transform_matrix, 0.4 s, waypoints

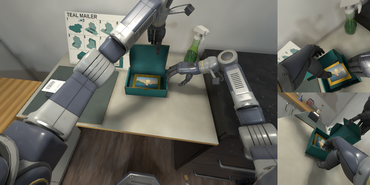R 585 -107 981, 4 34 -94, 11 93 34, 55, tips 15 12 124, 21 81 125, 4 82 126, -12 82 121, -27 84 109. L 667 -4 1115, -19 -1 -98, -98 -4 19, 77, tips 15 -1 124, 21 -93 126, 4 -93 126, -12 -93 122, -27 -94 107. Base. Head 8 52. Camera 110 9 1474, 61 9 -79, 14 -99 0
right matrix: -0.993 0.114 0.041 0.585 0.121 0.932 0.342 -0.107 0.000 0.344 -0.939 0.981; gripper: 0.055; thumb: 0.015 0.012 0.124; index: 0.021 0.081 0.125; middle: 0.004 0.082 0.126; ring: -0.012 0.082 0.121; little: -0.027 0.084 0.109
left matrix: 0.038 -0.981 -0.192 0.667 -0.999 -0.036 -0.009 -0.004 0.002 0.193 -0.981 1.115; gripper: 0.077; thumb: 0.015 -0.001 0.124; index: 0.021 -0.093 0.126; middle: 0.004 -0.093 0.126; ring: -0.012 -0.093 0.122; little: -0.027 -0.094 0.107
base: 0.000 0.000 0.000
head: 0.139 0.906

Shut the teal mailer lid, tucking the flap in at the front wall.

right matrix: -0.993 0.114 0.041 0.584 0.121 0.932 0.342 -0.106 0.001 0.344 -0.939 0.966; index: 0.021 0.082 0.125; ring: -0.012 0.081 0.121
left matrix: 0.038 -0.985 -0.171 0.658 -0.999 -0.037 -0.005 -0.004 -0.001 0.171 -0.985 1.114; gripper: 0.076; index: 0.021 -0.092 0.125; middle: 0.003 -0.092 0.126; little: -0.027 -0.095 0.108
head: 0.137 0.906
